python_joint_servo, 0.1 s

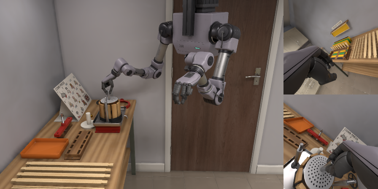R joints -5 23 117 -5 -87 51, 424 -430 242, 0 0 -100, 71 -70 0, 6, tips 15 33 124, 21 56 126, 5 53 125, -12 43 56, -28 40 51. L joints 15 2 132 -1 -92 -1, 508 288 410, 29 6 -95, -96 0 -29, 22, tips 15 -28 124, 22 -66 126, 5 -65 125, -11 -40 66, -27 -37 60. Torso joints 785. Base. Camera 1259 910 815, -61 -71 -36, -75 66 -3
right.servo_j([-0.089, 0.399, 2.043, -0.096, -1.517, 0.892])
right.gripper.move(0.006)
right.move_thumb(0.015, 0.033, 0.124)
right.move_index(0.021, 0.056, 0.126)
right.move_middle(0.005, 0.053, 0.125)
right.move_ring(-0.012, 0.043, 0.056)
right.move_little(-0.028, 0.040, 0.051)
left.servo_j([0.259, 0.036, 2.299, -0.020, -1.613, -0.020])
left.gripper.move(0.022)
left.move_thumb(0.015, -0.028, 0.124)
left.move_index(0.022, -0.066, 0.126)
left.move_middle(0.005, -0.065, 0.125)
left.move_ring(-0.011, -0.040, 0.066)
left.move_little(-0.027, -0.037, 0.060)
torso.move(0.785)
base.move(0.000, 0.000, 0.000)

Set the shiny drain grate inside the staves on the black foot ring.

right.servo_j([-0.115, 0.382, 2.048, -0.147, -1.464, 0.903])
right.gripper.move(0.000)
right.move_thumb(0.018, 0.061, 0.112)
right.move_index(0.019, 0.037, 0.118)
right.move_middle(0.005, 0.043, 0.120)
right.move_little(-0.027, 0.040, 0.051)
left.servo_j([0.259, 0.035, 2.298, -0.021, -1.612, -0.021])
